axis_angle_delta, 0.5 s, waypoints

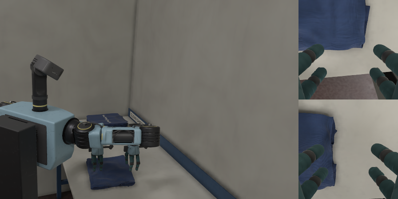R 422 -304 969, 0 1 -100, -72 -69 -1, 60, tips 18 -39 131, 19 38 131, -19 38 131, -19 -38 131. L 364 -107 938, 1 1 -100, -76 -65 -2, 63, tips 19 40 131, 19 -39 131, -19 -39 131, -19 40 132. Base. Camera -802 -867 1750, 89 36 -27, 39 -92 9

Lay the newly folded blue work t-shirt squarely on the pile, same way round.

right position: 6.1 2.9 -11.9; rotation: 0.57 -0.65 -0.50 6.1; gripper: 6.8; thumb: 0.0 -0.4 0.0; index: 0.0 0.4 0.0; middle: 0.0 0.4 0.0; ring: 0.0 -0.4 0.0
left position: -1.0 -0.9 -8.7; rotation: 0.69 -0.73 0.03 5.2; gripper: 7.5; thumb: 0.0 0.6 0.0; index: 0.0 -0.6 0.0; middle: 0.0 -0.7 0.0; ring: 0.0 0.7 0.0
base: 0.0 0.0 0.0
